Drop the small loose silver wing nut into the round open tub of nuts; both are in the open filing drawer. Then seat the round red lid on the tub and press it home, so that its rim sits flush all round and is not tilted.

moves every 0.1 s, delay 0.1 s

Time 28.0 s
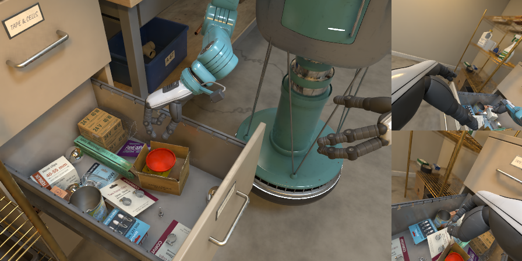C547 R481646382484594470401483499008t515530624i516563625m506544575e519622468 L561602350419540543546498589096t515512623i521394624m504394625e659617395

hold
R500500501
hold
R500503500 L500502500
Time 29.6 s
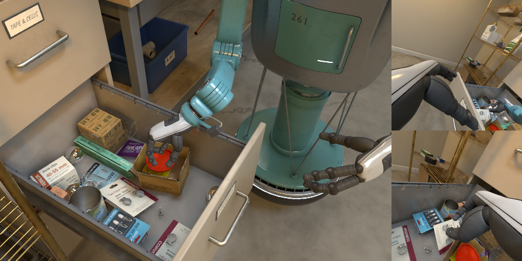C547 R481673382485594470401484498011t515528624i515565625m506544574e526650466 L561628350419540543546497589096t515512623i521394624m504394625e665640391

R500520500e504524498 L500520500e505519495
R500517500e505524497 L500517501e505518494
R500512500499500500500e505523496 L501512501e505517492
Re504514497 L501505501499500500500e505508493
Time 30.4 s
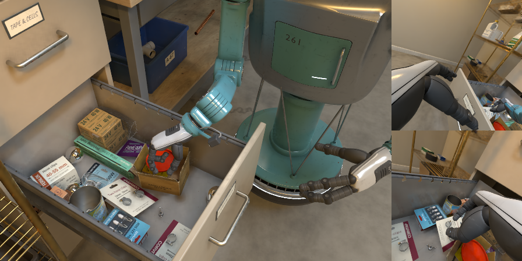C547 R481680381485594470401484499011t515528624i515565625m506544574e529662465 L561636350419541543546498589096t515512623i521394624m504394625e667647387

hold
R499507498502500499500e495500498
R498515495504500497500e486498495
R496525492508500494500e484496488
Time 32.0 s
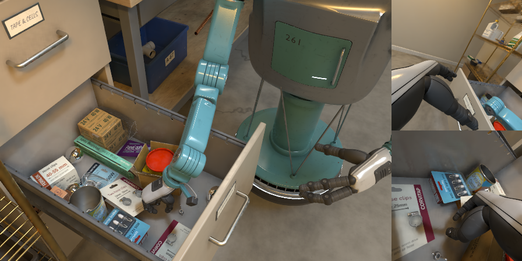C547 R477716373510599500401510496011t515528624i515565625m506544574e514652445 L561636350419541543546498589096t515512623i521394624m504394625e667647387

R513500501501498494500
R521500502501496490500
R526500503501495487500
R523500502501496489500
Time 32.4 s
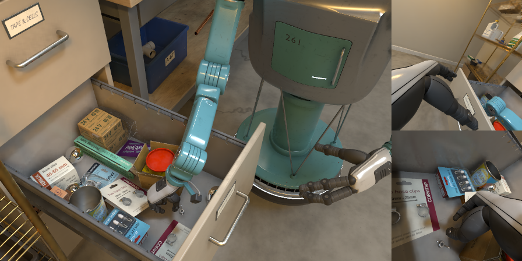C547 R485716374523597502403524492011t515528624i515565625m506544574e516653446 L561636350419541543546498589096t515512623i521394624m504394625e667647387

R517499501501497492500
R509500501
R503500501500500498500
hold
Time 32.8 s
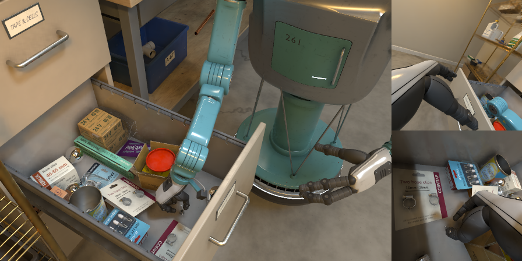C547 R490716375530595503405531489011t515528624i515565625m506544574e518654447 L561636350419541543546498589096t515512623i521394624m504394625e667647387

hold
R502504500500502499500t500502500i500499500
R504509500501505498500t500504500
R504512500501505498500t501507498i501495499m500500497
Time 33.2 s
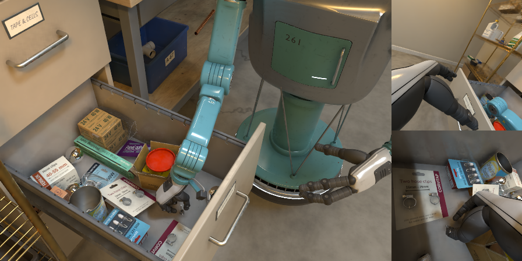C547 R491718375532595503406533493009t515530624i515564625m506544574e519653446 L561636350419541543546498589096t515512623i521394624m504394625e667647387

R503513500500503498500t500501500i500501500m500499500
R502514501t500503499i500498499m500500499
R501513500t499497501i499502501m500500502
R500508500t500501500i500499500m500500501
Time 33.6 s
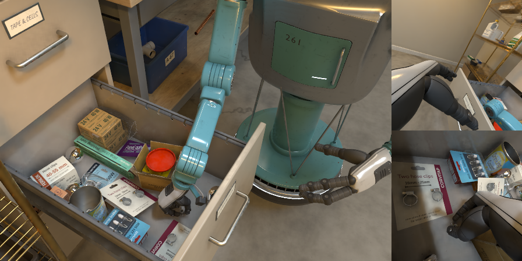C547 R492723375534594502406534495005t515533624i516562624m506543573e519653444 L561636350419541543546498589096t515512623i521394624m504394625e667647387

Rt500504499i500496499m500500498
Rt500498501i500501501m500500501
Rt500500501i500501501m500500501
Rt500502501i500499501
Rt500505500i500496500
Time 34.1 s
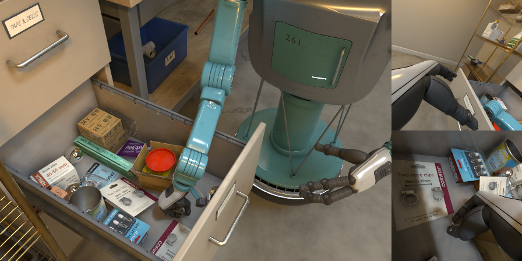C547 R492724375534594502406534495004t515533625i516562625m506543575e519653444 L561636350419541543546498589096t515512623i521394624m504394625e667647387

Rt500506500i500496500
Rt500505500i501496500
Rt500505500i501496500
Rt500505500i501496500
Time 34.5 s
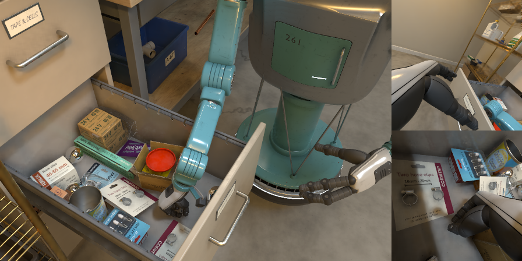C547 R492724375534594502406534495000t515539625i516557625m506543575e519653444 L561636350419541543546498589096t515512623i521394624m504394625e667647387

Ri500495500
Rt500504499i500497499m500500499
Rt501507497i501493497m500500497
R500498500t501511495i502490495
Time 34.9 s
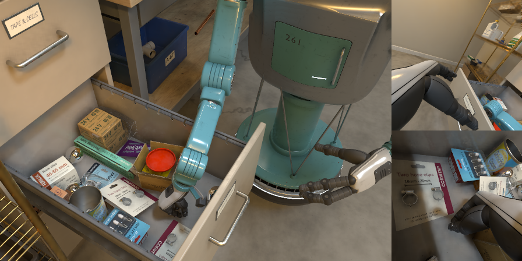C547 R492724375534594502406534495000t516541625i516555626m506543574e519653444 L561636350419541543546498589096t515512623i521394624m504394625e667647387

R500489500m500500497
R499479500m500500497
R497469500500500501500i501490497m500500497
R493463500499501502500t500510497m500500497
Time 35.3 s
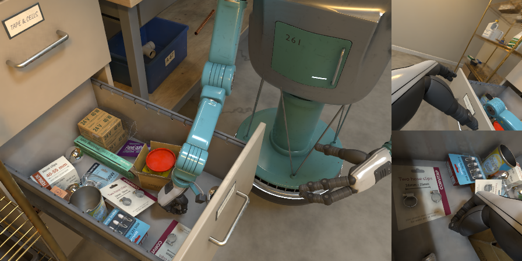C547 R492716375534594502406534495000t516542624i516555625m506544570e519654446 L561636350419541543546498589096t515512623i521394624m504394625e667647387

R487457500497501506500
R480454500496502509500m500500497e490502506
R473456500495502512500
R466461499495502512500
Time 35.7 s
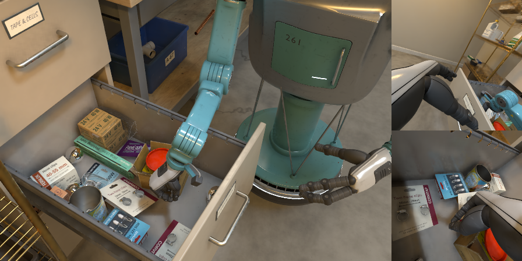C547 R483697374522598495402521496000t515542624i516555625m507544567e516654448 L561636350419541543546498589096t515512623i521394624m504394625e667648387

R459473499495502512500t501509497m500500497
R452484499494503513500
R449495499494502513500
R447500499494502512500m500501498
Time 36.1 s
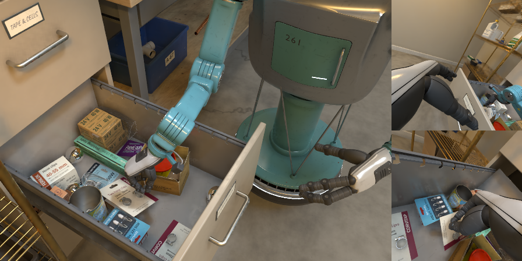C547 R463690374503599487400503498000t515542624i516555625m507544564e509653450 L561636350419541543546498589096t515512623i521394624m504394625e667648387

R447503499494502512500
R447503499494502512500
R448504499495502512500
R451503499495502511500
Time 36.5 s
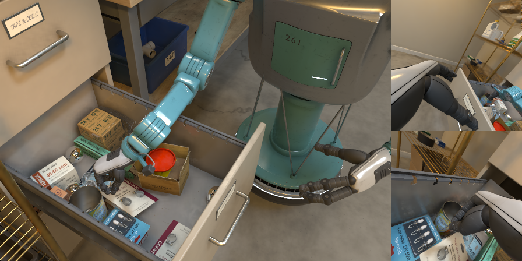C547 R440691373486597480401486501000t515542624i516555625m507545563e501650450 L561636350419541543546498589096t515512623i521394624m504394625e667648387

R461503499495502509500
R473502499496501506500
R486501499498500503500
hold
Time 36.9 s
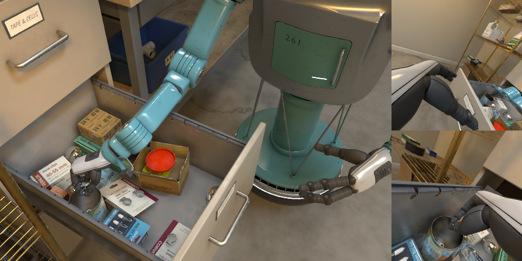C547 R427691373477594475403477504000t515542624i516555625m507545563e496647449 L561636350419541543546498589096t515512623i521394624m504394625e667648387

R500500501500500501500
hold
hold
R499507497
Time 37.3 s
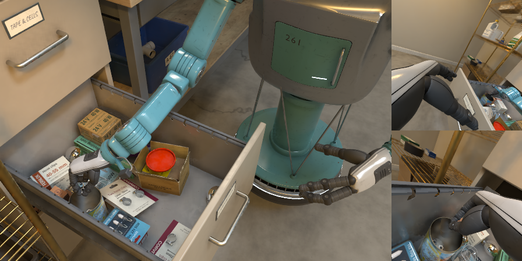C547 R427691373476594475403477504000t515542624i516555625m507545563e496647449 L561636350419541543546498589096t515512623i521394624m504394625e667648387

R498515495
R498522493
R498524493
R498522493
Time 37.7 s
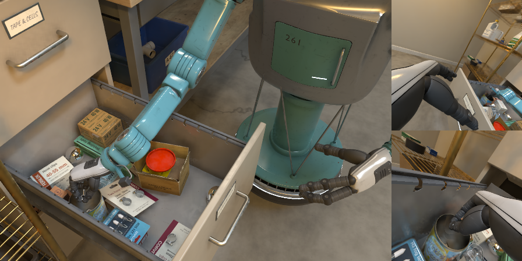C547 R426700370476594475403477504000t515542624i516555625m507545563e496644444 L561636350419541543546498589096t515512623i521394624m504394625e667648387

R498517495t501507498i501492497
R499509497t500502499i500497499
Rt500499500i500501500
R500500500t500499500i500502500
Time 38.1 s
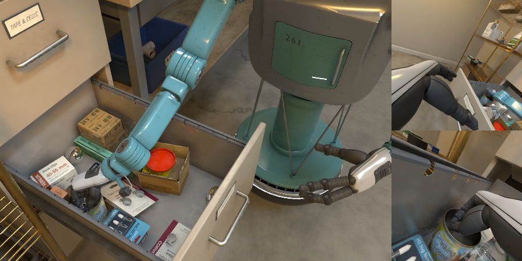C547 R426704369476594475403477504000t515541624i516556626m507545563e496641440 L561636350419541543546498589096t515512623i521394624m504394625e667648387

Rt500498500i500502500
Rt500498500i500502500
Rt500493500i499505500m500500502
Ri499504500
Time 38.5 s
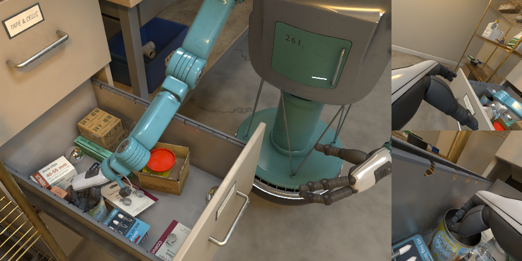C547 R426704369476594475403477504000t515538624i516558625m507545563e496641440 L561636350419541543546498589096t515512623i521394624m504394625e667648387

Rm500499507
Rm500499504
R500498501t500497500i500501500m500499507
R501490502t501495500i500504500m500500505
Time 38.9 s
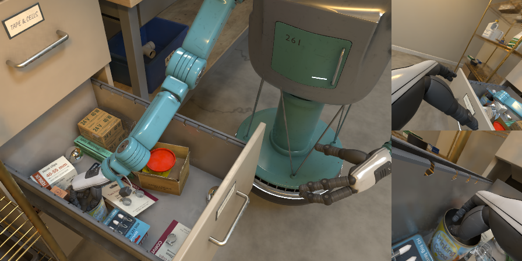C547 R426704369476594475403477504004t515533624i515562626m507543569e496642441 L561636350419541543546498589096t515512623i521394624m504394625e667648387

R503479503t500498500i500502500m499500505e499510516
R508466507t500493500i499506500
R515459512501499499500t500489500i500510500
R526467520503495498500t500484500i500515500m500500501
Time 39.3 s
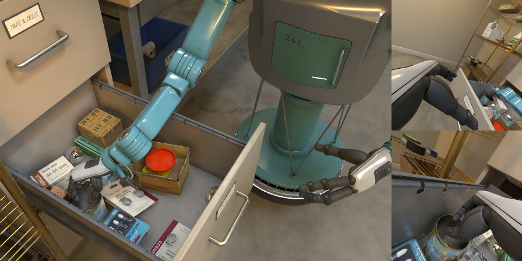C547 R429691372477594476403477503015t515526625i515567626m506544574e497647449 L561636350419541543546498589096t515512623i521394624m504394625e667647387

R536480526505492497500t500482500i500518500
R541492531506491496500t500481500i500519500e520523537
R542498533506491496500t500481500i500519500e522520535
R542502533507491495500t500482499i500518499
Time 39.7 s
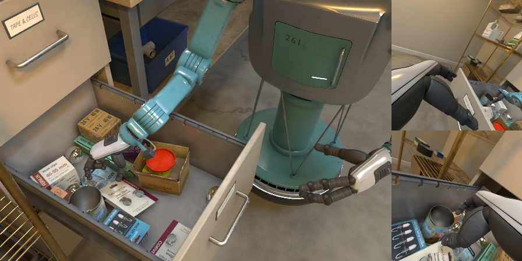C547 R446686384484597480402482490048t515504625i515591626m506543574e504657465 L561636350419541543546498589096t515512623i521394624m504394625e667648387

R542503533508491495500t500484498i500515498
R543504532509491494500
R542505532510492494500
R541506532511492494500e519506523
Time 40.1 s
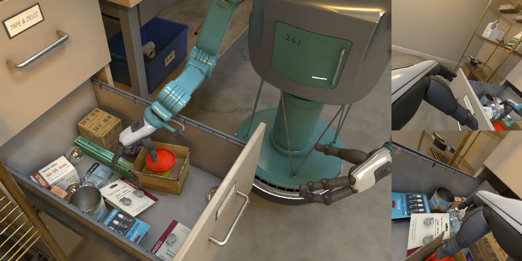C547 R464687398493599490403491476071t515489623i515605624m506543574e509660478 L561636350419541543546498589096t515512623i521394624m504394625e667648387

R538508529510492494500
R527513520507495496500
R514517511504498498500
R506512504501499499500
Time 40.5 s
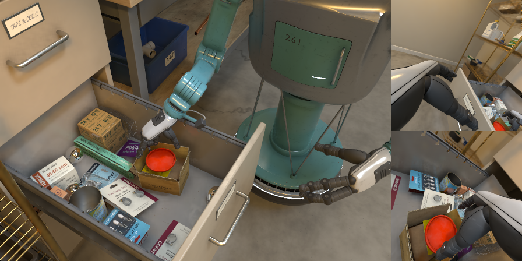C547 R476692408499600500405499468071t515488623i515606624m506543574e515662485 L561636350419541543546498589096t515512623i521394624m504394625e667647387

R502505501
R500501500
hold
R500501500
R500506499
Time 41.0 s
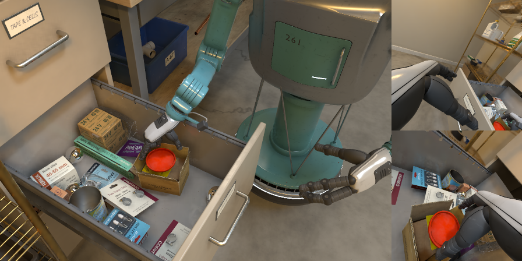C547 R476693408500600500405500467071t515488623i515606624m506543574e516662486 L561636350419541543546498589096t515512623i521394624m504394625e667647387

R500512499
R500514499
R501514500
R501513500
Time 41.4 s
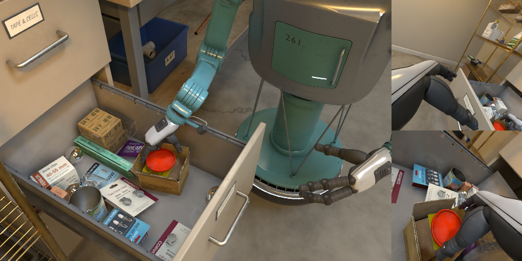C547 R476698408500600500406500467071t515488623i515606624m506543574e517662487 L561636350419541543546498589096t515512623i521394624m504394625e667647387

R500511500t500502501i500497501
R499506500
R498502501i500498501
hold
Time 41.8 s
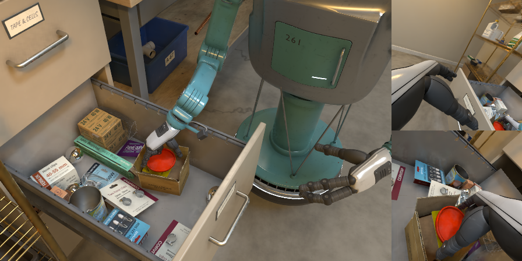C547 R476701408500600500405500467069t515489623i515603625m506543574e517662487 L561636350419541543546498589096t515512623i521394624m504394625e667647387

hold
hold
Rt500505501i500495501
Rt500511501i500489501
Rt500513500i500491500
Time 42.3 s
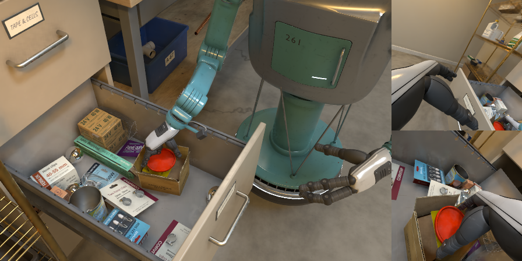C547 R476701408500600500405500467064t515492624i515599626m506543574e517662487 L561636350419541543546498589096t515512623i521394624m504394625e667647387

Rt500503501i500501500
Rt500506502i500497501m500500497
Rt500508503i500490503
R500495500m500500497
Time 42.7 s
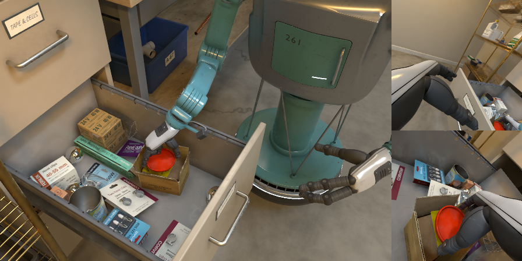C547 R476701408500600500405500467062t515494625i515600626m506543573e517662487 L561636350419541543546498589096t515512623i521394624m504394625e667647387

R500486500t500511502i500491502m500500497
R498476499i500493501m500500497
R496468497t500512502m500500497
R487470490500502501500m500500497
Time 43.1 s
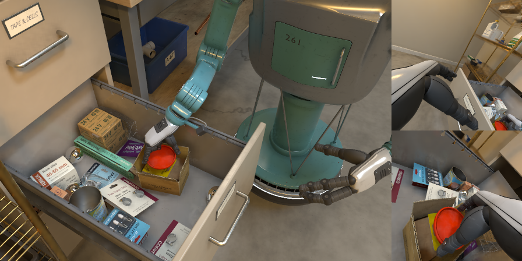C547 R476694408500600500405500467058t515496625i515594627m506544569e515662485 L561636350419541543546498589096t515512623i521394624m504394625e667647387

R474480481500504503500m500500497
R464489474500506504500i500502499m500500497
R468494476499506504500t500495498i500511497m500500507
R483497487t500500498i500506497
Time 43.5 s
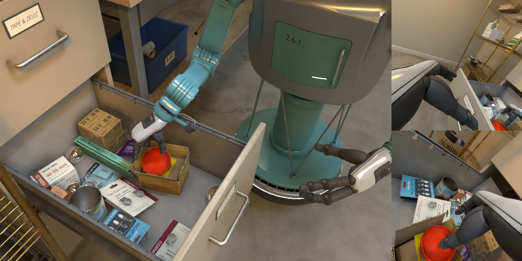C547 R464686399496600500404496474045t515504626i515585628m506544566e508659473 L561636350419541543546498589096t515512623i521394624m504394625e667647387

Rt500498498i500504497
Rt500500499
R500500500t500501500i500505499
Rt500507500i500499500
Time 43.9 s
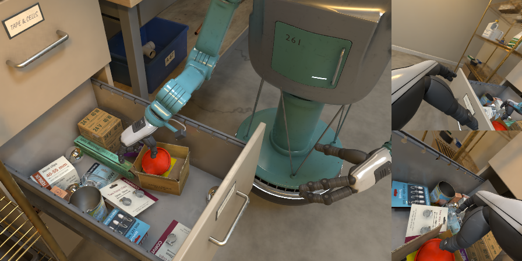C547 R462686398494600499403494475049t515502624i515590626m506544574e508659472 L561636350419541543546498589096t515512623i521394624m504394625e667647387

R501500501502499498500t500504501i500500501
R504500502504497496500t500495501i500504500
R507500504507495494500t500486500i500511499e504500493
R509500506509493492500t500486499i500511499e513502486
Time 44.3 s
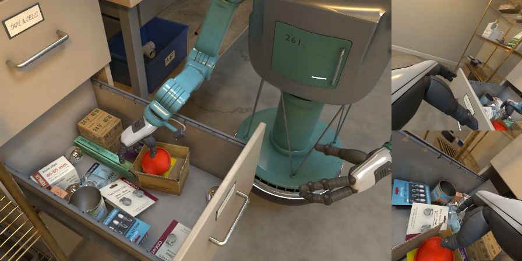C547 R463686398498600503404499472051t515503626i515594626m506544574e508659471 L561636350419541543546498589096t515512623i521394624m504394625e667647387

R511501507511492490500e517502482
R512502507512491489500t500496499e514500480
R511502506511492489500e510498482
R510504505510493490500e507498485
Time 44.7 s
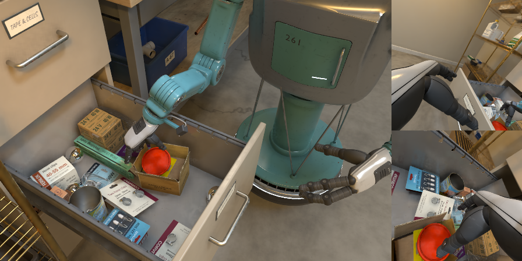C547 R468686402511597519409518462066t515492624i515601625m506544574e514659463 L561636350419541543546498589096t515512623i521394624m504394625e667647387

R509507505507495494500e507500494
R510512506
R507510505
hold
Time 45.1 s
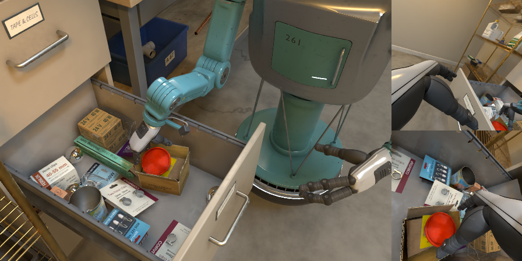C547 R472690404517595528413528459066t515491624i515601625m506544574e517660463 L561636350419541543546498589096t515512623i521394624m504394625e667647387

hold
hold
R500507501
R500514502
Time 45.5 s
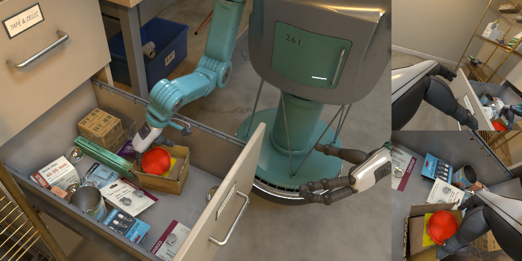C547 R472691405517595527413527459066t515491624i515601625m506544574e517660463 L561636350419541543546498589096t515512623i521394624m504394625e667647387

R501518502499500501500
R501518502
R501515502
R501511502
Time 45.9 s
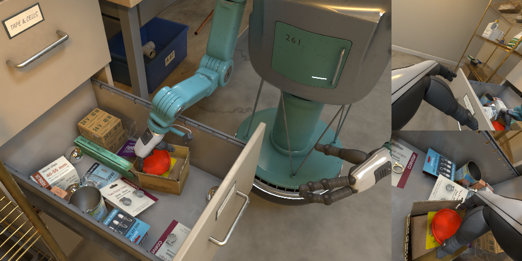C547 R473698406516595527413526459066t515491624i515601625m506544574e519661466 L561636350419541543546498589096t515512623i521394624m504394625e667647387

R501508502
R501507503
R501505502
hold
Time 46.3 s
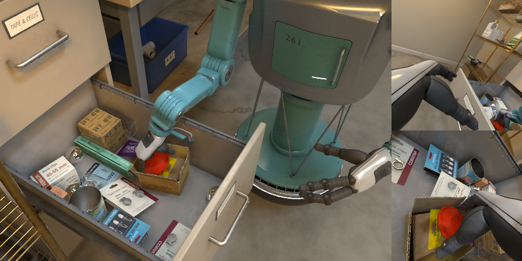C547 R473701406516595527413526459067t515491624i515601625m506544574e520661468 L561636350419541543546498589096t515512623i521394624m504394625e667647387

hold
Rt500504501i500501500
Rt500509501
Rt500512500
Rt500504500i500498500
Rt500498500i500493502
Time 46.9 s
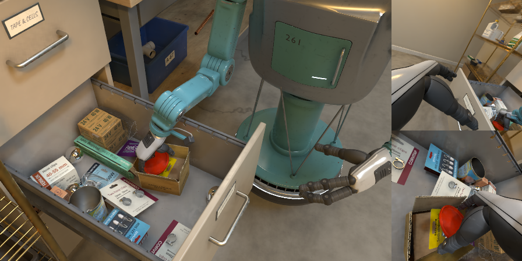C547 R473701406516595527413526459058t515500625i515603625m506544574e520661468 L561636350419541543546498589096t515512623i521394624m504394625e667647387

Rt500499501i500488503m500500497
R500499500t500505502i500488503
R501494500t500508502i500491502m500500497
R501487501t500505501i500496501m500500497
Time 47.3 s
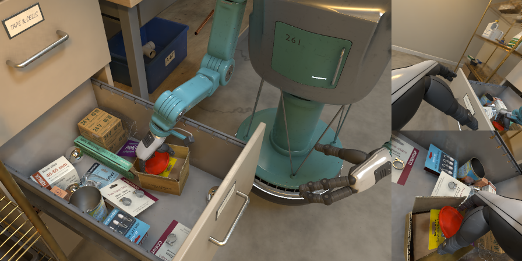C547 R473701406516595526413526459057t515497625i515596627m506544571e520661467 L561636350419541543546498589096t515512623i521394624m504394625e667647387

R501479500t500504500i500498500m500500497
R500472500t500502500i500499500m500500497
R497470497500501501500t500503500i500497500m500500497
R495475496499501501500t500496498i500505498m500500506
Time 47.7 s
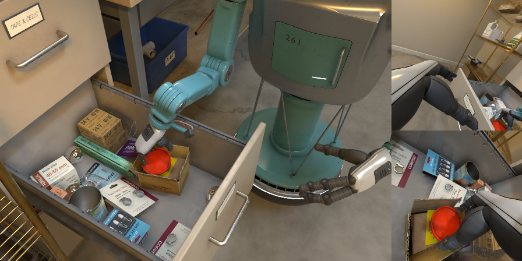C547 R474691406516595526413526459049t515503626i515591627m506544568e518661465 L561636350419541543546498589096t515512623i521394624m504394625e667647387

R497487498t500496498i500500498
Rt500497498i500503498
Rt500502499i500499499
R500500500t500502500
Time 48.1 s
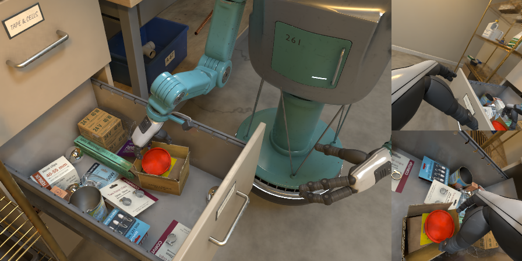C547 R472686406515595525412525459052t515501624i515592625m506544574e517660464 L561636350419541543546498589096t515512623i521394624m504394625e667647387

Rt500507501i500493501m500500499
R500503500t500504501i500495501
R501510500499499501500t500497501i500503501
R501515501t500488500i500512500m500500501
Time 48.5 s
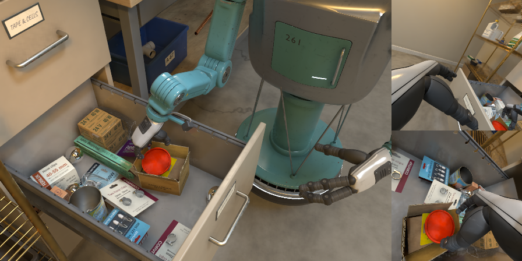C547 R472688406515596525412524459046t515505625i515589626m506544573e517660465 L561636350419541543546498589096t515512623i521394624m504394625e667647387

R501517501499498501500t500486499i500514499
R501517500499498501500
R501517500499498502500
R501516501
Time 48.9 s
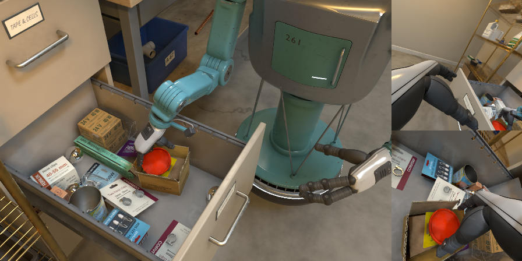C547 R473695406512596524413522456066t515491624i515601625m506544574e519661468 L561636350419541543546498589096t515512623i521394624m504394625e667647387

R501514502499499501500
R501512502
R501511502
R501508502
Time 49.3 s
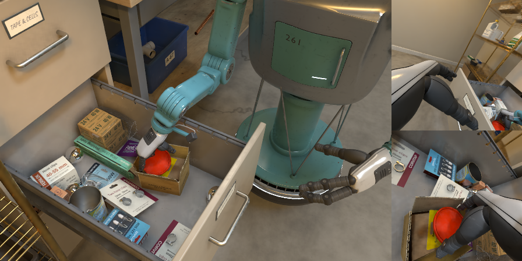C547 R473701407511596524413521455066t515491624i515601625m506544574e520662470 L561636350419541543546498589096t515512623i521394624m504394625e667647387

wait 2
Ri500502499
Rt500506500
Rt500512500
Rt500512500i500502499
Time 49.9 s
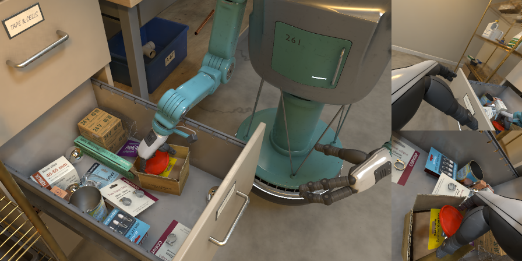C547 R473701407511597524413521455062t515494625i515600626m506544574e521662471 L561636350419541543546498589096t515512623i521394624m504394625e667647387

Rt500501501i500498501m500500499
Rt500503501i500492501m500500497
hold
Rm500500497
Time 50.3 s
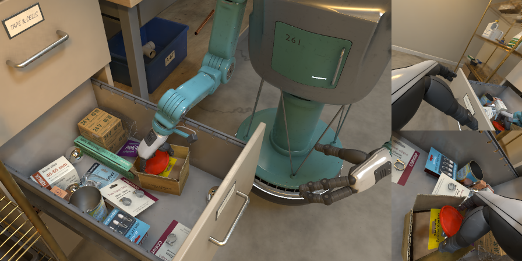C547 R473701407511597524413521455056t515499625i515597626m506544573e521662471 L561636350419541543546498589096t515512623i521394624m504394625e667647387

Rt500505501i500494501m500500497
Rt500505501i500493501m500500497
Rm500500497
Rt500505500m500500497
